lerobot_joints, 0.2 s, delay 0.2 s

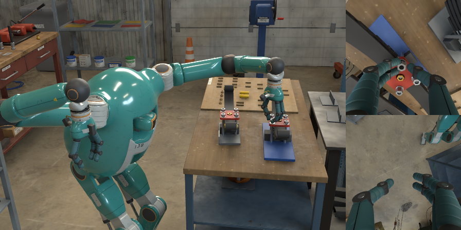R joints 115 136 -63 122 121 -108 -71, 267 -460 233, 0 0 -100, 0 100 0, 40, tips 0 -29 145, 12 28 146, -12 28 146. L joints 104 71 -58 78 -88 103 -168, 586 321 129, 0 0 -100, -94 34 0, 14, tips 0 16 145, 12 -14 147, -12 -15 147. Torso joints 384. Base. Camera 1116 -1247 886, -50 76 -41, 84 54 -4
{"right_j1.pos": 114.9, "right_j2.pos": 135.7, "right_j3.pos": -63.1, "right_j4.pos": 122.2, "right_j5.pos": 120.9, "right_j6.pos": -107.7, "right_j7.pos": -70.6, "right_grip.pos": 32, "right_thumb_x.pos": 0.0, "right_thumb_y.pos": -29.3, "right_thumb_z.pos": 145.1, "right_index_x.pos": 11.5, "right_index_y.pos": 28.3, "right_index_z.pos": 146.3, "right_middle_x.pos": -11.5, "right_middle_y.pos": 27.6, "right_middle_z.pos": 146.4, "left_j1.pos": 104.2, "left_j2.pos": 71.0, "left_j3.pos": -58.3, "left_j4.pos": 78.4, "left_j5.pos": -87.7, "left_j6.pos": 103.1, "left_j7.pos": -167.9, "left_grip.pos": 11, "left_thumb_x.pos": 0.0, "left_thumb_y.pos": 16.4, "left_thumb_z.pos": 145.4, "left_index_x.pos": 11.5, "left_index_y.pos": -13.6, "left_index_z.pos": 146.7, "left_middle_x.pos": -11.5, "left_middle_y.pos": -15.3, "left_middle_z.pos": 146.7, "t1.pos": 384.2, "forward.pos": 0.0, "left.pos": 0.0, "turn_left.pos": 0.0}

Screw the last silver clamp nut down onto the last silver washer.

{"right_j1.pos": 114.9, "right_j2.pos": 135.7, "right_j3.pos": -63.1, "right_j4.pos": 122.2, "right_j5.pos": 120.9, "right_j6.pos": -107.7, "right_j7.pos": -70.6, "right_grip.pos": 32, "right_thumb_x.pos": 0.0, "right_thumb_y.pos": -29.3, "right_thumb_z.pos": 145.1, "right_index_x.pos": 11.5, "right_index_y.pos": 28.4, "right_index_z.pos": 146.2, "right_middle_x.pos": -11.5, "right_middle_y.pos": 27.3, "right_middle_z.pos": 146.5, "left_j1.pos": 104.0, "left_j2.pos": 70.8, "left_j3.pos": -58.1, "left_j4.pos": 78.5, "left_j5.pos": -87.8, "left_j6.pos": 103.0, "left_j7.pos": -126.6, "left_grip.pos": 17, "left_thumb_x.pos": 0.0, "left_thumb_y.pos": 19.7, "left_thumb_z.pos": 145.3, "left_index_x.pos": 11.5, "left_index_y.pos": -19.2, "left_index_z.pos": 146.7, "left_middle_x.pos": -11.5, "left_middle_y.pos": -20.0, "left_middle_z.pos": 146.7, "t1.pos": 384.2, "forward.pos": 0.1, "left.pos": -0.1, "turn_left.pos": 0.0}
